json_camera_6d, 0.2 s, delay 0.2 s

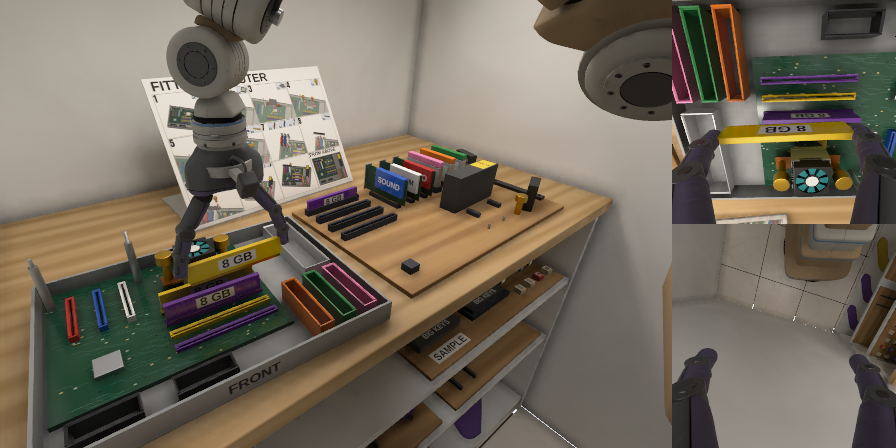R 885 -118 250, -2 87 48, -79 -31 53, 126, tips 0 -74 146, 0 74 147. L -134 35 505, -2 87 49, -82 27 -50, 126, tips 0 74 146, 0 -70 147. Base. Camera 378, 2 -87 -49
{"right": {"position": [0.885, -0.118, 0.250], "rotation": [-0.612, 0.371, -0.698, -0.790, -0.313, 0.527], "gripper": 0.126, "thumb": [0.000, -0.074, 0.146], "index": [0.000, 0.074, 0.147]}, "left": {"position": [-0.134, 0.035, 0.505], "rotation": [0.571, 0.413, -0.709, -0.821, 0.270, -0.504], "gripper": 0.126, "thumb": [0.000, 0.074, 0.146], "index": [0.000, -0.070, 0.147]}, "base": [0.000, 0.000, 0.000]}

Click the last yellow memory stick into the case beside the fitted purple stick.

{"right": {"position": [0.884, -0.118, 0.250], "rotation": [-0.612, 0.372, -0.698, -0.790, -0.312, 0.528], "gripper": 0.126, "thumb": [0.000, -0.074, 0.146], "index": [0.000, 0.074, 0.147]}, "left": {"position": [-0.155, 0.085, 0.493], "rotation": [0.564, 0.416, -0.714, -0.826, 0.257, -0.502], "gripper": 0.112, "thumb": [0.000, 0.027, 0.151], "index": [0.000, 0.000, 0.141]}, "base": [0.000, 0.000, 0.000]}
